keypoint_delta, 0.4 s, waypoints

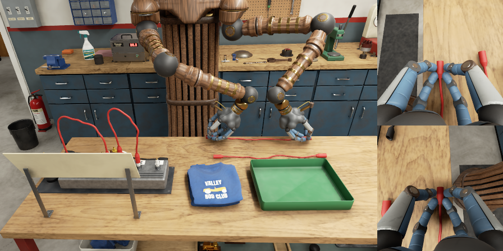R 102 756 1174, -59 81 4, 61 42 67, 20, tips 0 -26 179, 25 0 179, 7 14 176, -13 -7 176. L 556 757 1141, 59 81 -5, 51 -41 -76, 19, tips 0 25 178, 25 0 179, 7 -13 176, -13 7 176. Base. Camera 787, -2 51 86, 100 3 0

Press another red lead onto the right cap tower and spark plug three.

R363411474552535493544521463t500500500i500500500m491485491r514510492 L406388498448533501452519468t500500500i500500500m491515491r515491491 B500500500
